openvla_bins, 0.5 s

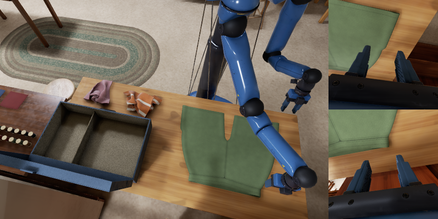R 505 349 896, 1 48 88, 97 19 -12, 51. L 695 0 1091, -5 71 70, 97 19 -12, 51. Base. Camera 1170, -1 -48 -88

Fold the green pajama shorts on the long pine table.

128 134 139 128 128 128 139 128 134 140 128 128 128 137 128 128 128
